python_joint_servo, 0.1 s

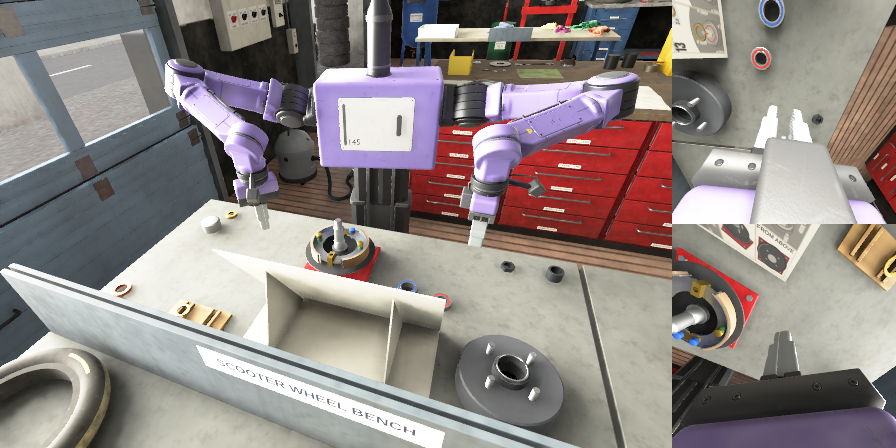R joints 142 63 39 128 -48 -89 -131, 396 -249 174, 0 0 -100, 52 -86 0, 0. L joints 121 69 61 128 -50 -101 -17, 400 251 173, 0 0 -100, -97 23 0, 21. Torso joints 821. Base. Camera 1050 90 672, -79 -19 -59, -19 98 -7
right.servo_j([2.475, 1.092, 0.678, 2.239, -0.842, -1.562, -2.291])
right.gripper.move(0.000)
left.servo_j([2.119, 1.203, 1.065, 2.226, -0.867, -1.764, -0.292])
left.gripper.move(0.021)
torso.move(0.821)
base.move(0.000, 0.000, 0.000)

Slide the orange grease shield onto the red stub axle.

right.servo_j([2.501, 1.113, 0.670, 2.271, -0.843, -1.576, -2.268])
left.servo_j([2.134, 1.225, 1.065, 2.257, -0.864, -1.776, -0.275])
base.move(0.024, 0.000, -0.031)
